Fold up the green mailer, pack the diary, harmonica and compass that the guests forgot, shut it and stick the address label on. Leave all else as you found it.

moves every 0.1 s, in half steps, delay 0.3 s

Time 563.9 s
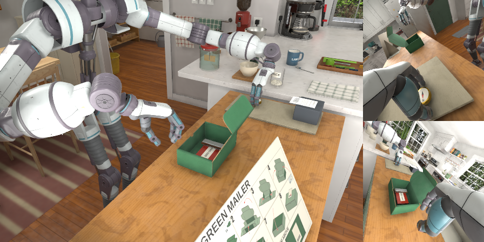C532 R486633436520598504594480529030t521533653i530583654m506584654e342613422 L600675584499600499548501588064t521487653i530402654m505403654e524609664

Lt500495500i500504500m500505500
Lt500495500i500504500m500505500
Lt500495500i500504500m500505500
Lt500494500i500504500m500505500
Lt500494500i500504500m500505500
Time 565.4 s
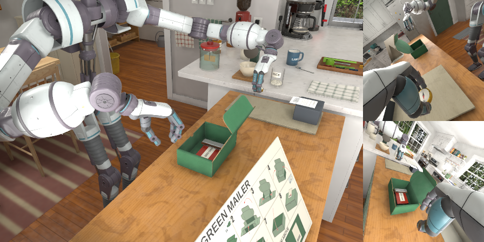C532 R486632436520598504594480529030t521533653i530583654m506584654e342612422 L600655584500600498548502588039t522475653i530416654m506416654e526601668

L425502417
L425502417500496500500
L425506417
L425506419e501514484
L427504418498498502500e504512480
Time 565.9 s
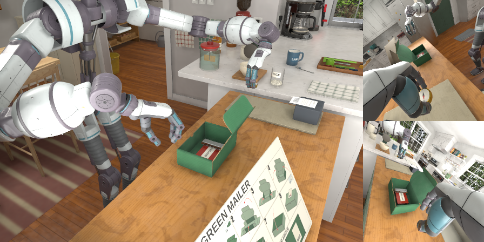C532 R486633436520598504594480529030t521533653i530583654m506584654e342613422 L586645568500600500547500588039t522476653i530416654m505417654e526601669

L427504418e506514473
L427506418500498500500
L430504414
L435506411
L439508408
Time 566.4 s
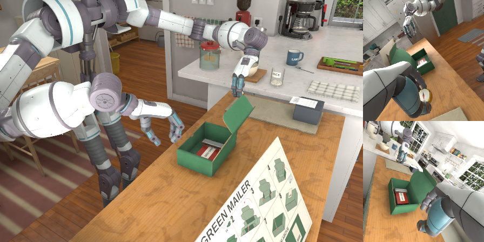C532 R486633436520598504594480529030t521533653i530583654m506584654e342613422 L566646545499600500545500589039t522476653i530416654m505417654e527605663

L446508405498502502500e513518429
L449506402498504502500e512514423
L451506402498504500500e511514418
L451508402498504500500
L451508402498504500500
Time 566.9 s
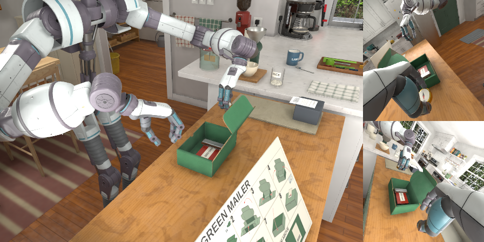C532 R486633436520598504594480529030t521533653i530583654m506584654e342612422 L548648521499600500545500589039t522476653i530416654m505417654e530610647

L451506402498504500500
L451506402498504500500
L451508402498504500500e496506411
L451506402498504500500e492502411
L454506409498504500500e489502416
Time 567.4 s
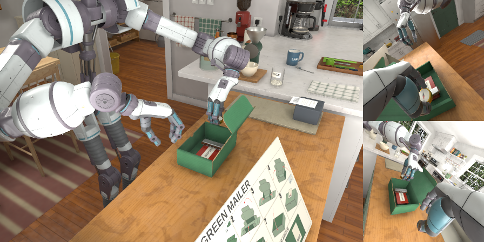C532 R486632436520598504594480529030t521533653i530583654m506584654e342612422 L535650493499600499549501587039t522476653i530416654m505417654e531614623

L471504445
L491502484
hold
hold
hold
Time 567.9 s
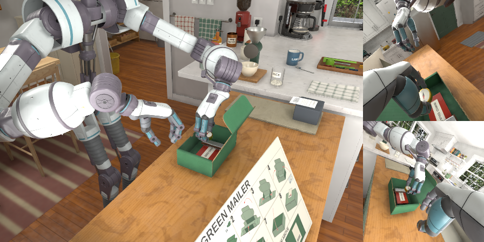C532 R486633436520598504594480529030t521533653i530583654m506584654e342613422 L523652470499600499552501586039t522476653i530416654m505417654e529615601

L500500498
hold
L500500498
hold
hold
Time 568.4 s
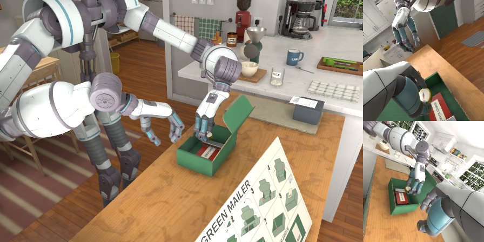C532 R486633436520598504594480529030t521533653i530583654m506584654e342613422 L523652470499600498552502586039t522476653i530416654m505417654e529616601

hold
hold
L502534498
L502568498
L500582502
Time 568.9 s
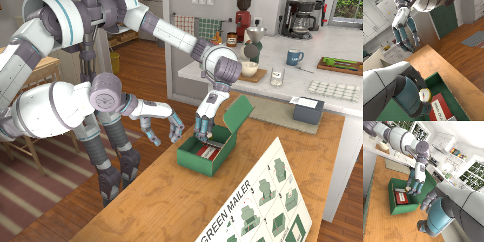C532 R486633436520598504594480529030t521533653i530583654m506584654e342613422 L523652470499600498552502586039t522476653i530416654m505417654e529616601

L500570500
L500554500
L498540500
L500520500
hold
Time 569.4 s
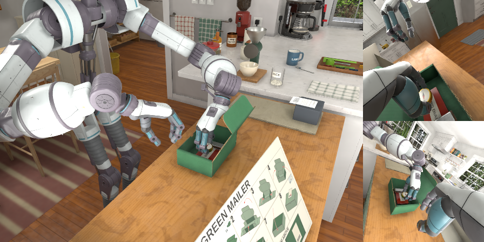C532 R486633436520598504594480529030t521533653i530583654m506584654e342613422 L524666470499600499551502586039t522476653i530416654m505417654e525622601

hold
hold
hold
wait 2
L500498502
hold
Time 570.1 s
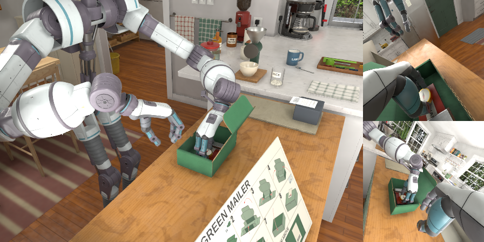C532 R486633436520598504594480529030t521533653i530583654m506584654e342613422 L524673470499600499552502586039t522476653i530416654m505417654e524625601

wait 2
Lt500487498i499507498m501505498
Lt499500500i500501500m500501500
Lt500501500i500499500m500499500
hold
Lt501500500i500499500m500499500
Li500499500m500499500
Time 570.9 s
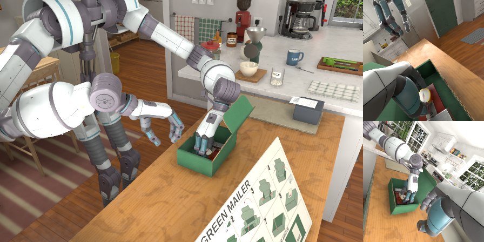C532 R486633436520598504594480529030t521533653i530583654m506584654e342613422 L524673470499600499552502586041t521478653i530415654m506416655e524625602

Lt500504500i500495500m500495500
Lt500506500i500490500m500488500
Lt500508500i500488500m500487500
Lt500504500
Lt500501500
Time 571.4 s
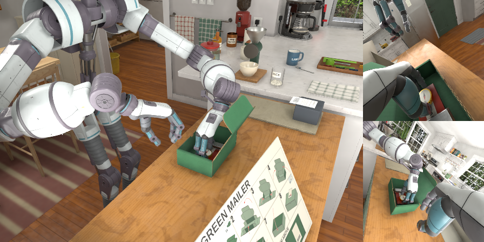C532 R486633436520598504594480529030t521533653i530583654m506584654e342613422 L524673470499600498552502586048t522480653i530411655m505412655e524625602

Lt500498500
L500484500
L500458500e512478500
L500438500e516468499
L500434500e516470499
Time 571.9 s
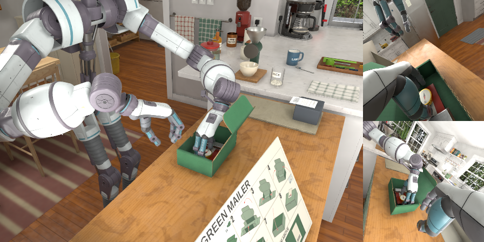C532 R486633436520598504594480529030t521533653i530583654m506584654e342613422 L524673470499600499552502586063t522484653i530401654m505401655e524625602

L500434500
L502434500
L502446498
L500478500
hold
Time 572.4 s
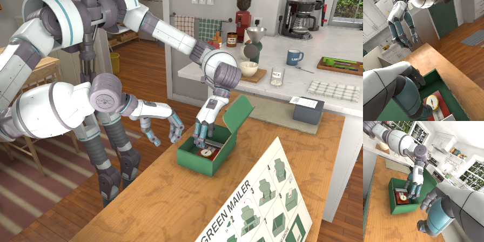C532 R486633436520598504594480529030t521533653i530583654m506584654e342613422 L523656470499600498552502586062t522483653i530401654m505401655e528618602

L500500500
hold
R507498495500504498500t500496500i499504500m500504500 L512496523498492502500t500503500i500497500m500497500
R521496488501510494500t500492500i499508500m500508500 L530488561494478501500t500506500i500494500m500494500
R530492486500516492500t500489500i500510500m500510500 L544482591491468502500
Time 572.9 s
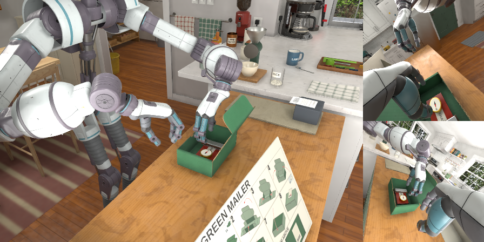C532 R486633436520598504594480529030t521533653i530583654m506584654e342613422 L523651470499600498552502586062t522483653i530401654m505401655e529615601

R533490487500516492500t500489500i500511500m500511500 L546480602489466502500e502502629
R532492484500516492500t500489500i500511500m500511500 L544480601489466502500e496496628
R530494482500518492500t500489500i500511500m500511500 L543482597491466502500t500501500e489496624
R531494480500518492500 L544484593491466502500e483494619
R533494480500518492500 L544484593491466502500
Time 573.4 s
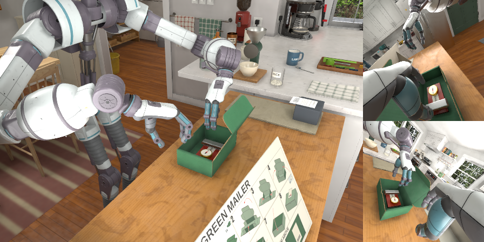C532 R492631433525597503595475519052t521522653i530594654m506595654e345616423 L532647486499600492533508594073t522489653i530395654m505395655e530617623

R532494482500516492500 L546482593491466502500
R532494484498516491500 L547480589491466502500
R532492484498518491500 L547478569490466500500
R532494482500518492500 L547478538488466498500
R533496480500516492500 L547478510488466498500
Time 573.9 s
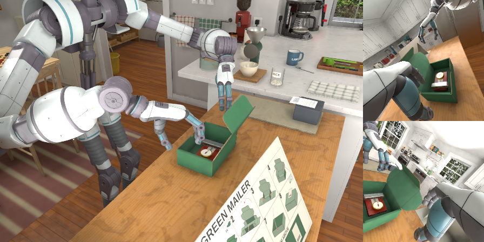C532 R502629427533594498594467502073t521511653i530605654m506605654e351621425 L545642515502598482497518598074t522490653i530395654m505395655e525614656

R533496480500516492500 L550476488487466495500
R533496480500518492500 L550474476488466491500
R533496480500518490500 L549472471488466491500
R536496483498516489500 L547472469488466491500
R539500481496514489500 L549474469488466491500
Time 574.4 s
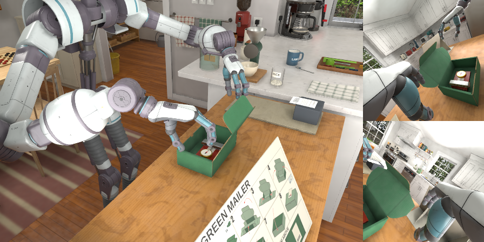C532 R511627422539592493591460487073t521511653i530605654m506605654e358629428 L559635520511596473467529590074t522490653i530395654m505395655e520614668

R543506478496514489500 L552478466486468491500
R544512476497512487500 L557484461484468489500
R545516479497508487500 L563498454482472486500e489550436
R543518478495506487500 L571516445481478482500e484554431
R541520490493504482500 L558526445480486478500e473560441
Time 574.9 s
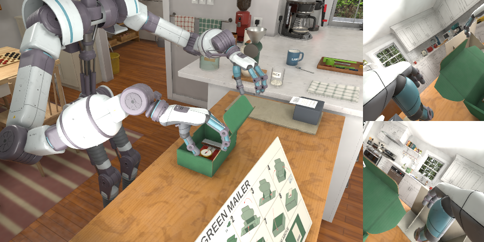C532 R522627416547587486584451475073t521511653i530605654m506605654e368637433 L574627512527590466444543571074t522490653i530395654m505395655e520623658

R535524507491498474500 L526532452478498477500e461566463
R528524522490494469500 L496524460477506475500e452568476
R522518533490494471500 L479520461478506477500e446568475
R510508541492496478500 L466510468485504483500
R494496548 L453498478494502491500
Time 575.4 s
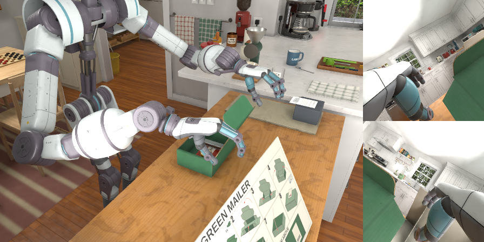C532 R534632414561577481573436476073t521511653i530605654m506605654e375647442 L588632499545577455445564554074t522490653i530395654m505395655e514637644

R483488552500498500500 L445488489500502500500
R476482554502498509500 L442482496505502505500
R482484559505496515500t504500500 L439486489510504510500
R497492565508494520500t510501501 L440494473515506515500t509498501
R513502564509492524500t514502502 L446502456519508518500t513497501
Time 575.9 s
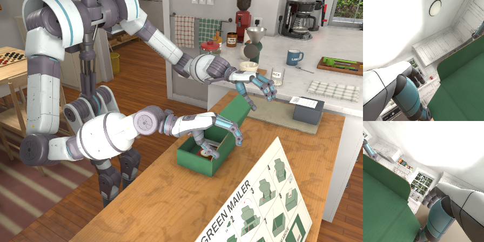C532 R534631425570569480566427481074t515510652i530605654m506605654e373656452 L577631493550569448453572550075t516491653i530395654m505395655e505648640

R527510559508490528500t512501501 L458510448522510521500t510498500
R524506542508492522500t508501501 L472508457517508516500t507498500e537464459
R512502519504496511500 L488502479509504508500t505499500e521478480
hold
R495498503t501501500 Lt502500500
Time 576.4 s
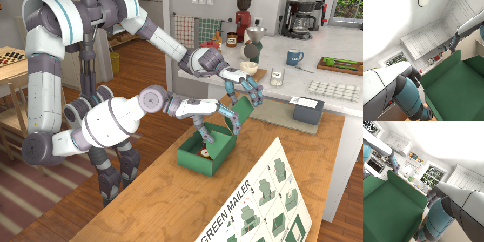C532 R534631442555583488581444484075t523510653i530605654m506605654e379652447 L563630485536583457448556564074t523489653i530395654m505395655e512642634

Lt501501500
Rt500501500 Lt500501500
R497502504500500498500t498502499i500496500m500497500 L496502501498500500500t498496500i500504500m500503500
R483502511499500494500t497506499i500493500m500494500 L481504510495500497500t497492500i500507500m500507500
R470506516498500489500t498509500i500490500m500491500 L472506519491500494500t498489500i500510500m500510500
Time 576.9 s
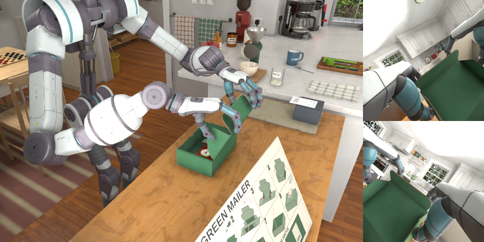C532 R535631443552584489583446484074t525510654i530605654m506605654e381650446 L562631484534584458447554566074t524489653i530395654m505395655e515639632

R466506517499500487500t500510500i500499500m500489500 L469506522491500494500t500489500i500510500m500511499
R468512518498500489500t501511500m500489500 L471510523491500494500t501490500i499500500m500506499
R470518514498500491500t501510500m500501500 L474516519491500492500t501497500i499501500m500501500
R473524513498502491500t502506499i500492500m500497499 L476522519493498494500t502494499i499507499m501503499
R473528513500502492500t503515497i499483499m500491498 L476526517493498494500t502491499i500513499m501507499
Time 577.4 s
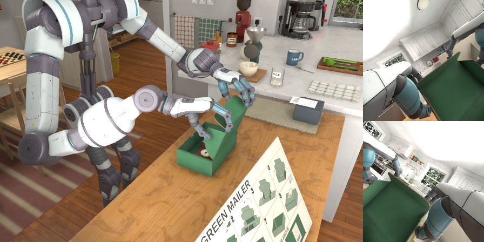C532 R529631446559580489578439485060t520519653i530602654m506597655e374653449 L556631488537580453450560562055t520479653i531401655m505406654e510643637

R473532513500500492500t503523495i499476498m501485498 L476530517493500494500t502497499i500510499m501507499
R475538511499500494500t502515497i499479498m501487498 L478536518495500497500t502503500i499507500m500506500
R478546508501502496500t501502500i499484499m501489499 L485544515496498497500e460530524
R483554505500502498500t501492502i499488499m500491499 L490550510496498497500e459530522
R486560499500502500500t501487503i499491500m500492499 L494554509496498499500e456530517
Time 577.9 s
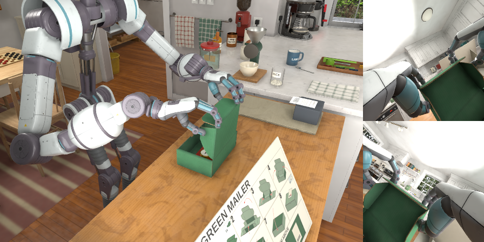C532 R521632451569571487569429487043t521538650i531603655m506600655e362659457 L548632493544571445456570556052t520472652i531398654m506401654e500651645

R490548498500502498500t501486502i499497500m500495499 L497542505496496499500t501499500i499507500e454530513
R487520505500500492500t500496501i499498500m500496500 L490512508493498494500t500497500i500505499m500504499
R479520512498500491500t500502500i500495500m500494500 L481520514493500494500t500495500i500505499m500504499
R481520510497502493500t500505500i500494500 L483520515493500494500t500500501i500502500m500502500
R493512505499502496500t500505500i500494500m500495500 L493512507t500499501i500503501m500502501
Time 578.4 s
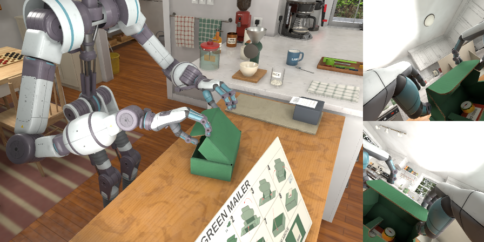C532 R516642453574565486564424488049t522526653i530596654m506594654e350664466 L544642496547565441459576551049t522476653i530406655m506408654e487660651

Rt500506499i500494499m500495499 Lt500499500i500500501m500500501
Rt501507499i500493499m500494499 Lt501486497i500508499m500505499
Rt501507498i500493499m500494499 Lt500499500i500502500m500501500
Rt501507499i500493500m500495500
R500500500500500500500t500507499i500493499m500495500 L500500500
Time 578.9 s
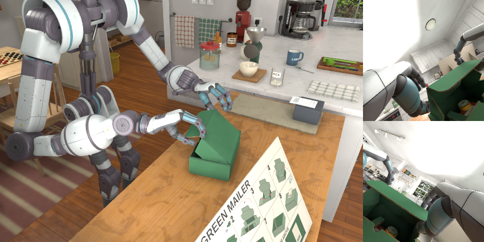C532 R513644454578561484560421488037t522531652i530590654m506588654e346666473 L542644499549561438462579548041t522472653i530410655m506411655e479664653

Rt500507499i500493499m500495499 Lm500499500
Rt500507499i500492498m500494499
Ri500493499m500494499
Rt500504499i500493498
Ri499494499m500496499
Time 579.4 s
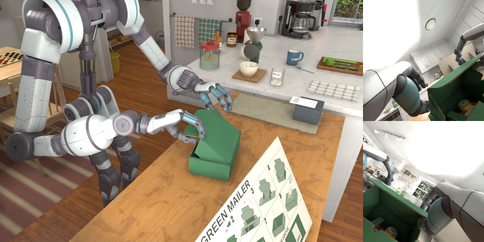C532 R513644454578561484560421488024t522539651i530585654m506583654e346666473 L542644498549562438462579548039t521472653i530412655m506412655e479664652

Rt500499501i499497500m500497500
R496510501500500498500t500495502i500500501m500499500 L495510503498500498500
R489524504499500496500t500494502i500501500 L491522506495500495500
R485534505499500494500t500495501i500501500 L487528505491500494500
R487532505500500490500t500497501i500501500m500500501 L489528506489500494500
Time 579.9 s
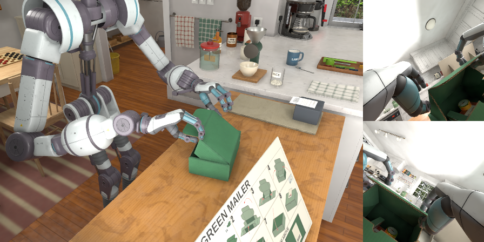C532 R513644454578560484559420489016t522542651i529580654m506578654e346666473 L542644499549561438462579548040t521472653i530412655m506412655e479664652

R493524503500500492500t500498500i500501500 L493520505493500494500
R498514502t500498500
Ri500501500
Rm500499499
hold
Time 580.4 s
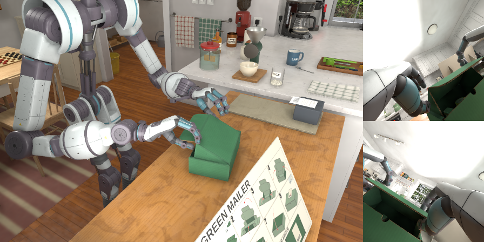C532 R510650455582555484554416489025t521536653i530583654m505580655e341668479 L539650500552555434466584543040t521472653i530412655m506412655e465670652

hold
R483492472502502509500m500499500
R470480447505504517500m500499500 L500502500
R474466456509506526500m500501500
R490462480512508533500t500499500i500501500
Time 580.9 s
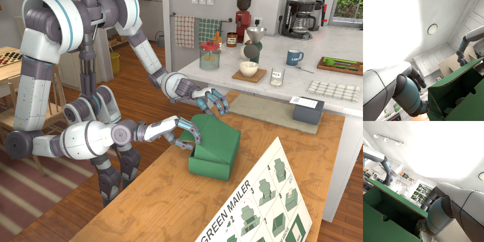C532 R510650455582556484555417489028t521534653i530584654m505581655e341668479 L539650500552555435466584543040t521472653i530412655m506412655e465671652

R500456498511510535500t500497500i500502500m500504500
R505458505511510537500t500493500i500507500m500508500
R505458505511510537500t500490500i500510500m500510500
R504458503511510537500t500489500i500511500m500511500
R504460501511510537500t500489501i500511501m500511500
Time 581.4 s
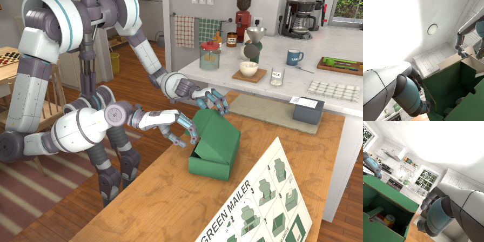C532 R505642448562577485574436478031t521533653i530586654m505583654e343660464 L539650500552555435466584543040t521472653i530411655m506412655e465671652

R505460503511510537500t500489501i500511501m500511500
R505460503511510537500t500492500i500507500
R505464503512510533500i500502500
R502478502506506522500
R500492500502502509500i500499500
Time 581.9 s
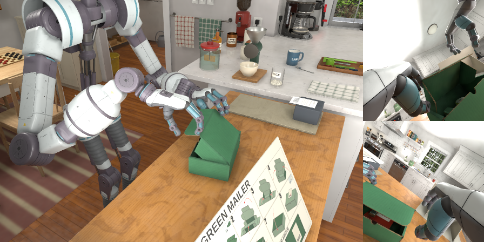C532 R505632449535593488587463467062t521517653i530602655m505599655e366653448 L539650500552555435466584543040t521472653i530411655m506412655e464671652

hold
hold
Li501501499
hold
hold
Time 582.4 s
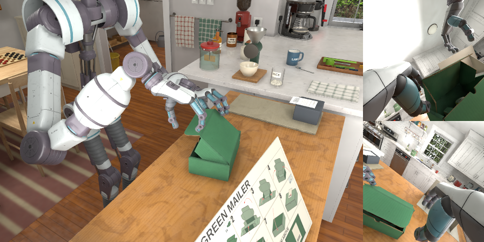C532 R505628449519598492590480461069t521513653i530603655m505603654e380648443 L539650500552555435466584543040t521472653i530411655m506412655e465671652

R502500500 Li500501500
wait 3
Rt500496500i500503500m500504500
Rt500493500i500507500m500507500 Li499501500
Rt500490500i500510500m501510500
Rt500489500i500511500m501511500
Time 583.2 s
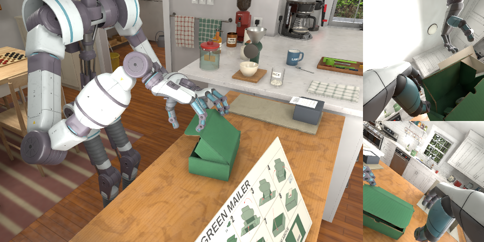C532 R505627449519598492590480461069t521513653i530603655m505603654e380648443 L539650500552555435466584543040t521472653i530411654m506412655e465671652

Rt500489500i500510500m500511500
Rt500489500i500510500m500511500
Rt501490500i500510499m500511500 Li500502501
Rt501491499i500508499m500509500
Ri500505499m500506500
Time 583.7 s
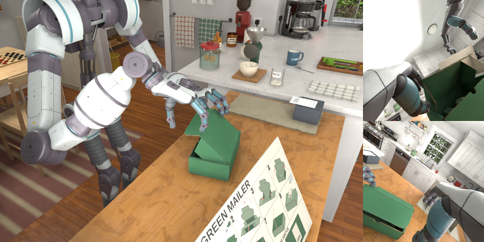C532 R505627449519598492590480461098t521499653i530617655m506617655e380648443 L539650500552555435466584543040t521472653i529411654m506412655e465671652

hold
Li501501499
R513502507503500507500
R539506518508498522500t500506502i500496501m500498500
R560506527512496531500t500501500i500499500
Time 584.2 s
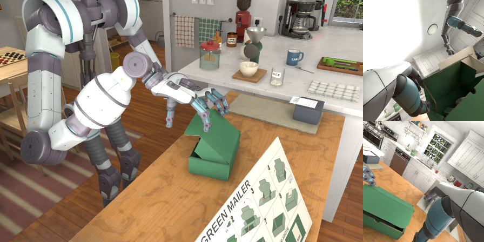C532 R505627449519598492590480461119t522487652i530630654m506630655e380648443 L539650500552555435466584543040t521472653i529412655m506412655e465671652

R567506530513496533500t500505501i500497501m500496500
R565508532513496533500t499499500i500501500m500498500
R563506531513496533500e607448498
R561506531513496533500e592428482
R559512531513498533500i500499500e581422482 Li499500500
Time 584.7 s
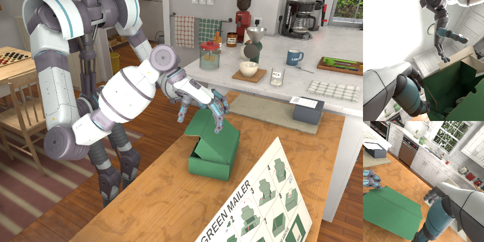C532 R517629456496600501593504463116t522491653i530627654m506627655e401643443 L540650500552555435466584543040t521472653i530412655m506412655e464671652

R543526527511498527500i500499500e553434482
R520546522509498516500e513458476
R495558515505500507500e482486478
R480560508e468514489
R480544506e470522498 Li501500500
